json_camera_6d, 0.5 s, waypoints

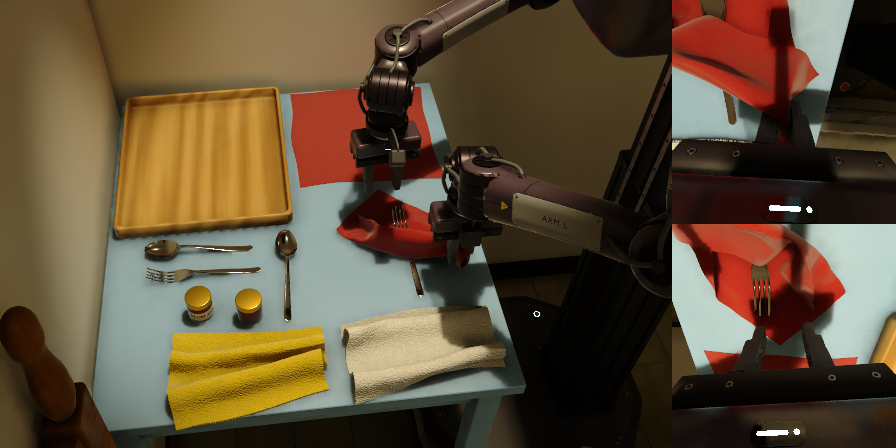R 82 -70 1334, 0 66 75, -97 17 -16, 40. L 208 54 1277, 0 66 75, 99 -9 8, 12. Base. Camera 1039, 0 -66 -75
{"right": {"position": [0.082, -0.070, 1.334], "rotation": [0.234, 0.729, -0.643, -0.972, 0.172, -0.159], "gripper": 0.040}, "left": {"position": [0.208, 0.054, 1.277], "rotation": [-0.119, -0.747, 0.654, 0.993, -0.090, 0.078], "gripper": 0.012}, "base": [0.000, 0.000, 0.000]}

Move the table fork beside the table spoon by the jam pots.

{"right": {"position": [0.098, -0.072, 1.339], "rotation": [0.256, 0.725, -0.640, -0.967, 0.191, -0.171], "gripper": 0.040}, "left": {"position": [0.208, 0.055, 1.277], "rotation": [-0.115, -0.749, 0.652, 0.993, -0.086, 0.076], "gripper": 0.009}, "base": [0.000, 0.001, 0.000]}
